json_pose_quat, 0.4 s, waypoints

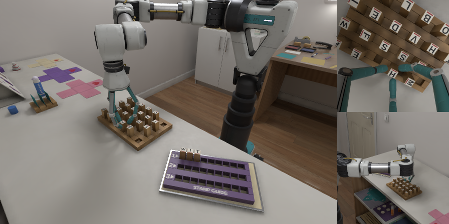R 607 -252 55, 0 0 -100, 10 100 0, 27, tips 0 -19 199, 17 10 200, -17 10 199. Base. Camera 950 221 477, -66 -51 -56, -61 79 0
{"arm": {"position": [0.607, -0.252, 0.055], "rotation": [0.001, 0.049, 0.999, 0.001], "gripper": 0.027, "thumb": [0.000, -0.019, 0.199], "index": [0.017, 0.010, 0.200], "middle": [-0.017, 0.010, 0.199]}, "base": [0.000, 0.000, 0.000]}

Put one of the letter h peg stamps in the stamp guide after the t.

{"arm": {"gripper": 0.018, "thumb": [0.000, -0.014, 0.200], "index": [0.012, 0.007, 0.200], "middle": [-0.014, 0.008, 0.200]}}
